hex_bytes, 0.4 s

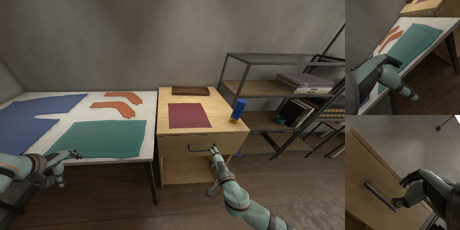R 199 500 327, -6 64 76, -5 -77 64, 41, tips 13 13 104, 18 66 105, 4 68 105. L -345 406 203, 0 100 0, 8 0 -100, 81, tips 13 10 103, 18 -89 104, 3 -90 105. Base. Head -5 22. Camera 1258, 1 61 79, 100 -2 0

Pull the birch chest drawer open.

80980B96F7FF80780AC868068967EB8007A17F78007D87F8800800800800800800000800800800800800800800800800800800800800800
